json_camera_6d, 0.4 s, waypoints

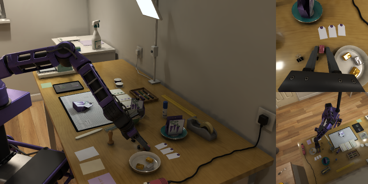R 36 239 1147, 55 67 49, 30 39 -87, 28. Camera 710, 1 -91 -41
{"arm": {"position": [0.036, 0.239, 1.147], "rotation": [0.778, -0.627, -0.018, 0.297, 0.394, -0.870], "gripper": 0.028}}

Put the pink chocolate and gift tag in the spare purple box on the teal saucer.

{"arm": {"position": [0.036, 0.240, 1.148], "rotation": [0.778, -0.628, -0.019, 0.297, 0.394, -0.870], "gripper": 0.025}}
